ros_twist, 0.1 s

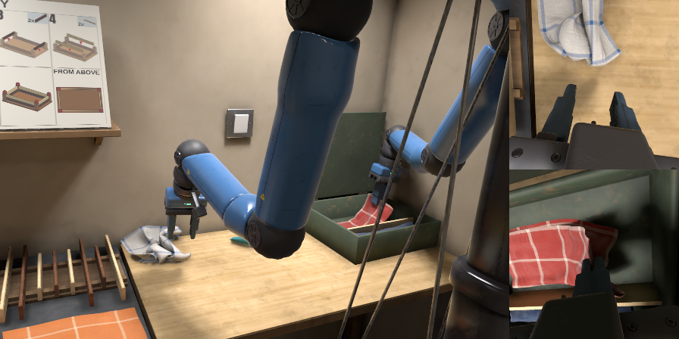R 588 -417 99, 10 14 -98, 1 -99 -14, 2. L 536 269 108, 31 0 -95, -17 -98 -6, 44. Base. Camera -424 577 549, 85 -45 -26, -45 -89 5

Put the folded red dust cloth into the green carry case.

right_twist: {linear: {x: -0.005, y: 0.089, z: 0.007}, angular: {x: -0.08, y: 0.00, z: -0.07}}
right_gripper: {position: 0.000}
left_twist: {linear: {x: 0.000, y: 0.000, z: 0.000}, angular: {x: 0.00, y: 0.00, z: 0.00}}
left_gripper: {position: 0.044}
cmd_vel: {linear: {x: 0.000, y: 0.000}, angular: {z: 0.00}}
